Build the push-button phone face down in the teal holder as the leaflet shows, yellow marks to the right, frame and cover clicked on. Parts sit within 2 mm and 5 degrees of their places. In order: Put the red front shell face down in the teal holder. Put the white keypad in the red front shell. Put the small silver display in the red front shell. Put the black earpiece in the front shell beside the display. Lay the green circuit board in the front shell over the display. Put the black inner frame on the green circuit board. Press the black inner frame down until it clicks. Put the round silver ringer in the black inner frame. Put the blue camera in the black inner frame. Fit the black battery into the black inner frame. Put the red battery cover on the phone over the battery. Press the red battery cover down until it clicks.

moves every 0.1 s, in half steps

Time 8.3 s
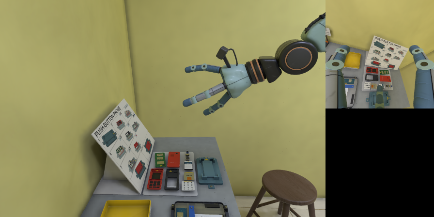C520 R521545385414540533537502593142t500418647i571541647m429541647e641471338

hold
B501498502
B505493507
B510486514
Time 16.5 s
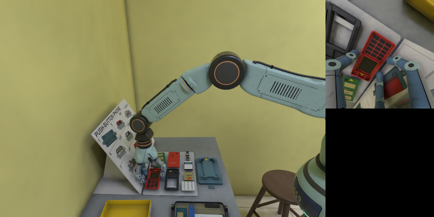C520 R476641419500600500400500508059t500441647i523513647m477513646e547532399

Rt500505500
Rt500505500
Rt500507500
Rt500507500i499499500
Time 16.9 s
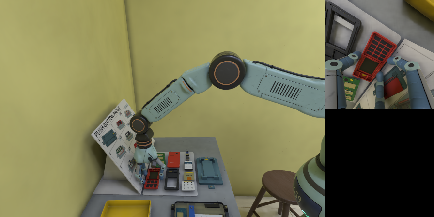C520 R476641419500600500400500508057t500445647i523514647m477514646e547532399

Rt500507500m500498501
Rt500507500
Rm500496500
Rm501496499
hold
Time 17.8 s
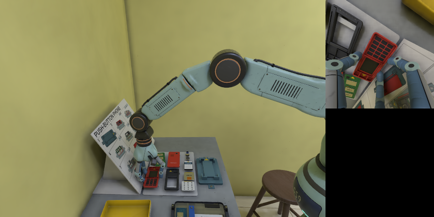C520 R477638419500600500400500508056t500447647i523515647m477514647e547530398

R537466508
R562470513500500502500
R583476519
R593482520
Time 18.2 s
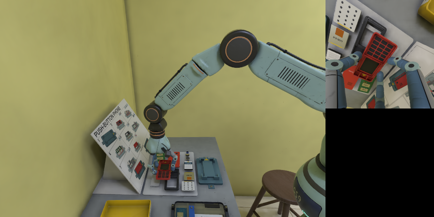C520 R489632422498600501400498508056t500447647i523515647m477514647e554516399

R595490521500498500500
R593494520
R593496522
R595500521
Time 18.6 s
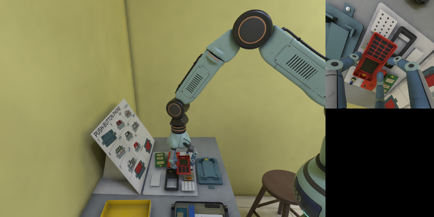C520 R512631427498600501400498508056t500447647i523515647m477514647e564504401

R597504521500500500500
R591508520
R585512519500500500500
R568516514
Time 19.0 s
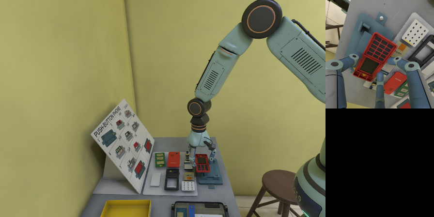C520 R531633431497600501400497507056t500447647i523515647m477514647e572498404

R550520510
R527520505
R510516503
R502508500
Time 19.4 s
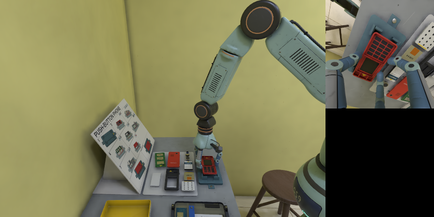C520 R537637432497600501400497507056t500447647i523515647m477514647e573498406

R500504500
hold
hold
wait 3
R500502498
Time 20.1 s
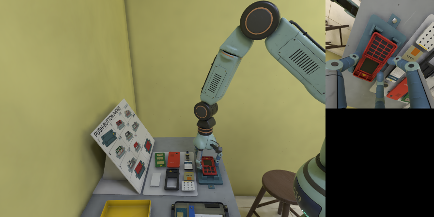C520 R536637432497600501400497507056t500447647i523515647m477514647e572498406

R500504496502500500500
R502510496
R502512498
R500512500
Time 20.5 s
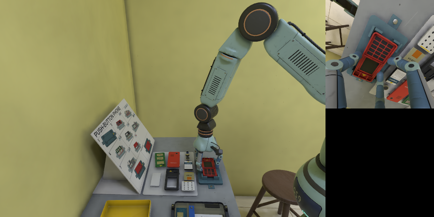C520 R537639431497600502400497507056t500447647i523515647m477514647e571499406

R498508500
R500504500
hold
hold
R500502500t500505500i499498500m501497500
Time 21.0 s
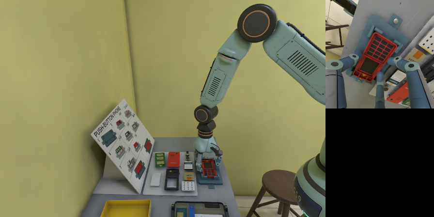C520 R537640431497600502400497507056t500447647i523515647m477514647e570500407

Rt500502500i500499500m500499500
Rt500499500i501501500m499501500
R500496500t500497500i503502500m497501500
R500488500t500495500i505502500m495502500
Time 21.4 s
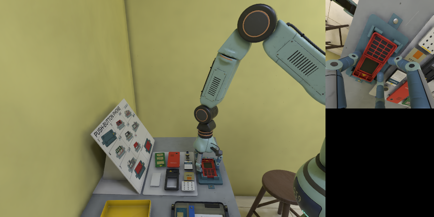C520 R537639431497600502400497507060t500444647i524517647m475516647e571500407

R500482500t500484499i524512499m476513499
R500486500t500488499i523512499m477513499
Rt500495500i519509499m481510499
Rt500505500
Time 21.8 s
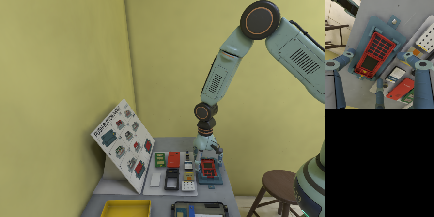C520 R537637431497600502400497507101t500433647i546527647m453527647e572498406

Rt500509501
R500498500t500502500i507504500m493504500
R498490498t500500499
R493482493t500498500
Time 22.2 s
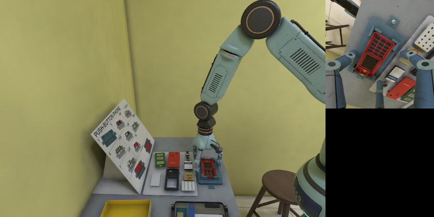C520 R536636431497600502400497507107t500437646i553531647m447531647e572498405

R480478480500500498500
R462478464
R444484448
R432492435498500498500
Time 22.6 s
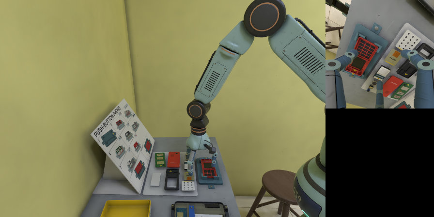C520 R527632422498600502400498507109t500437647i554531647m446531647e571497400

R430500432
R432506435
R446512448
R459516460498500500500
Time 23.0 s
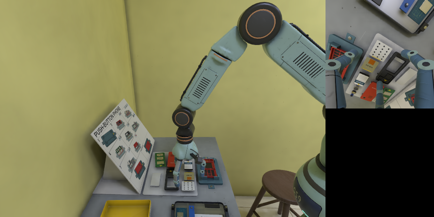C520 R513633409499600501400499508109t500437647i554531647m446531647e565501394

R477516476
R489514489
R496510496
hold
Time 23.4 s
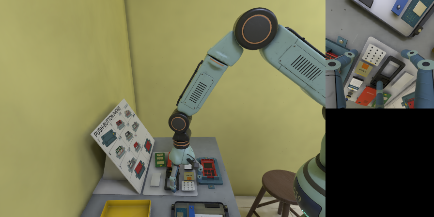C520 R511636407499600500400499508109t500437647i554531647m446531647e562504393

hold
hold
Ri482489500m518489500
Ri479488502m522487502
Ri482490503m518489503
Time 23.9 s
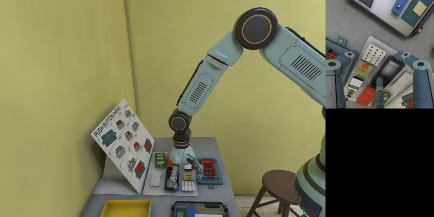C520 R511636407499600500400499508086t500437647i539522648m461522648e562504393

Ri484491502m516491502
Ri483490500m517490500
Ri482489498m519489498
Ri483490497m517490497
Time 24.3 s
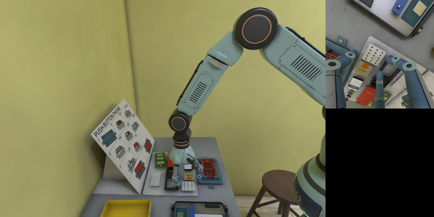C520 R511636407499600500400499508061t500437647i523513649m477513649e562504393

hold
hold
hold
hold
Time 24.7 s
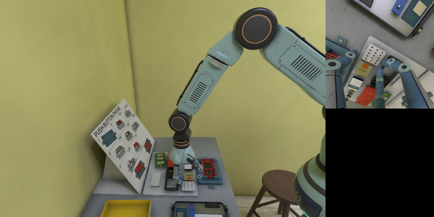C520 R511636407499600500400499508045t500437647i512507647m488507647e562504393

R498512500
R496522500
R498520500
R502510500500502500500
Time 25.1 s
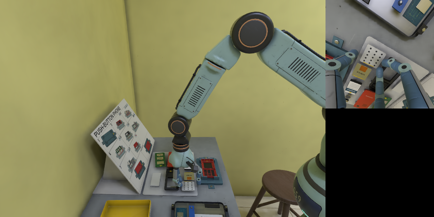C520 R511639407499600500400499508044t500437647i512507647m488507647e560506393

R512504499
R520500498
R514500498
R504500500
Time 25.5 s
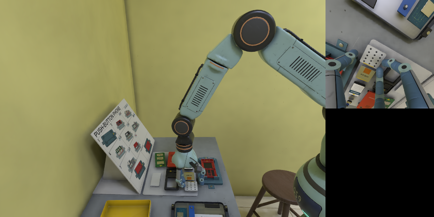C520 R514640407499600500400499508044t500437647i512507647m488507647e561505393

R494500501
R488500501
R492506501
R498510500
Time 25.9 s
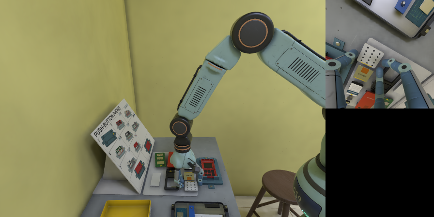C520 R512641407499600500400499508044t500437647i512507647m488507647e560506393

R500510500
R500508500
hold
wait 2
Rt500505501
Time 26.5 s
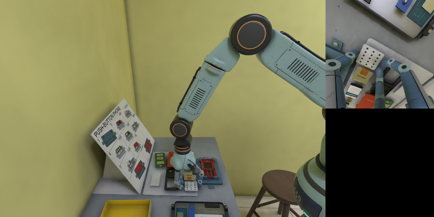C520 R512642407499600500400499508044t500437647i512507647m488507647e559507393

hold
Rt500505500
Rt500504500
Rt500504500
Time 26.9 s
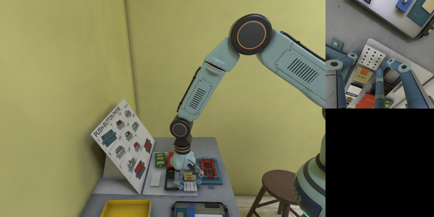C520 R512642407499600500400499508041t500442648i512507647m488507647e559507393

Rt500504500
Rt500505500
Rt500505500
Rt500506500
Ri500498500
Rm499498500
Ri500497500
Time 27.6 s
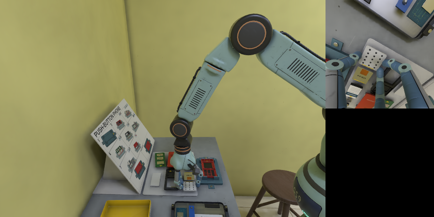C520 R512642407499600500400499508039t500446648i512508647m488508647e559507393

R500498500
R500490500
R502480502
R511468509
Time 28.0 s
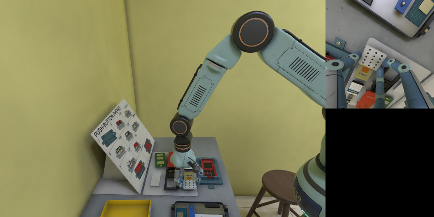C520 R512639407499600500400499508039t500446648i512508647m488508647e560506393

R526462519
R548466537
R564478551500502500500
R571490556
